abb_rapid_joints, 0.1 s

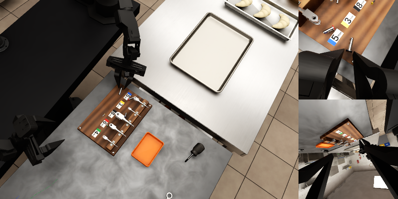R joints 29 -22 136 67 31 -83, 327 -213 131, 39 75 -53, -89 46 1, 66. L joints 44 16 98 22 42 136, 384 88 27, 12 -46 -88, -96 -27 1, 20. Camera 610 -326 909, -11 43 -90, 86 49 13
T_ROB_R: MoveAbsJ [28.5,-22.3,136.2,67.0,31.4,-83.0], vmax, fine, tool0;
T_ROB_R: g_MoveTo 66.0;
T_ROB_L: MoveAbsJ [43.9,16.5,98.1,21.6,42.5,136.5], vmax, fine, tool0;
T_ROB_L: g_MoveTo 19.5;

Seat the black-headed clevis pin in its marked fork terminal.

T_ROB_L: MoveAbsJ [43.7,16.5,98.1,21.6,42.4,136.2], vmax, fine, tool0;
T_ROB_L: g_MoveTo 7.3;
